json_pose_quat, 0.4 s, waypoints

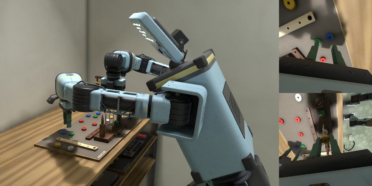R 437 -3 176, -1 -1 -100, -100 -6 1, 25. L 631 98 67, 0 0 -100, 79 -62 0, 38. Base. Camera -96 1140 573, 32 -91 -26, -94 -34 5
{"right": {"position": [0.437, -0.003, 0.176], "rotation": [0.005, 0.728, -0.686, -0.001], "gripper": 0.025}, "left": {"position": [0.631, 0.098, 0.067], "rotation": [0.001, 0.899, 0.438, -0.001], "gripper": 0.038}, "base": [0.000, 0.000, 0.000]}

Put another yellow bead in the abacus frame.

{"right": {"position": [0.440, 0.019, 0.169], "rotation": [0.001, 0.705, -0.709, 0.000], "gripper": 0.000}, "left": {"position": [0.650, 0.106, 0.050], "rotation": [0.004, 0.915, 0.403, 0.002]}}
